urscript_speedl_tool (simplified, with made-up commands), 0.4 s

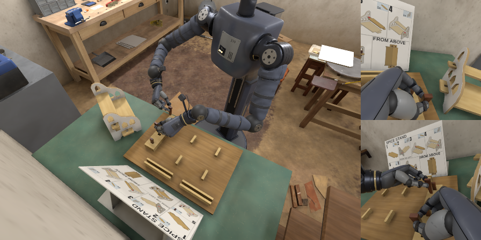R -69 708 661, 68 58 -45, -55 -1 -84, 0, tips 15 38 124, 16 56 125, 6 45 63, -10 43 57, -21 40 52. L -120 709 545, -68 58 45, 55 0 83, 0, tips 15 -38 124, 16 -56 126, 7 -44 67, -10 -40 59, -20 -38 55. Base. Camera 1653, -1 77 63, 100 1 0

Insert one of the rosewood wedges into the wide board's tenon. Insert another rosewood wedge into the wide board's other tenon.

right: speedl(in_tool([-0.109, -0.030, -0.187, -0.29, -0.01, -0.02]), a=5)
right: rq_move(255)
right: set_thumb([0.000, 0.000, 0.000])
right: set_index([0.000, 0.000, 0.000])
right: set_middle([0.000, 0.000, 0.000])
right: set_ring([0.000, 0.000, 0.000])
right: set_little([0.000, 0.000, 0.000])
left: speedl(in_tool([0.087, -0.091, 0.106, -0.39, -0.09, 0.51]), a=5)
left: rq_move(255)
left: set_thumb([0.000, 0.000, 0.000])
left: set_index([0.000, 0.000, 0.000])
left: set_middle([0.000, 0.000, 0.000])
left: set_ring([0.000, 0.000, 0.000])
left: set_little([0.000, 0.000, 0.000])
set_base([0.000, 0.000, 0.000])
